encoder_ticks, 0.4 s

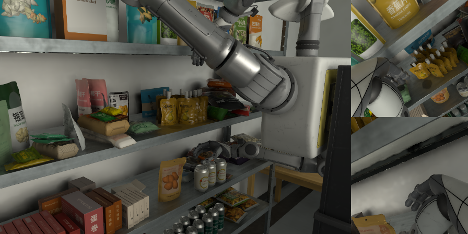R joints -7 23 -22 113 -139 17 -142, 491 -31 890, 34 84 -42, 92 -23 31, 48, tips 13 19 134, 25 83 135, 6 83 135, -11 83 131. L joints 125 70 -60 134 -70 97 -85, 316 120 1318, 0 0 -100, -100 0 0, 104, tips 9 10 133, 25 -112 135, 6 -113 135, -11 -113 131. Torso joints 762. Camera -288 898 1334, 69 -69 -21, -70 -71 1
1967,2308,1796,3337,465,2240,427,48,13,19,134,25,83,135,6,83,135,-11,83,131,3465,2843,1371,3571,1248,3156,1081,104,9,10,133,25,-112,135,6,-113,135,-11,-113,131,762

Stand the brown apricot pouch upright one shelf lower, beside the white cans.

1836,2386,1803,3424,485,2144,437,48,13,19,134,25,82,136,7,83,135,-11,83,131,3465,2843,1370,3571,1247,3157,1080,104,9,10,133,25,-112,135,6,-113,135,-11,-113,131,762
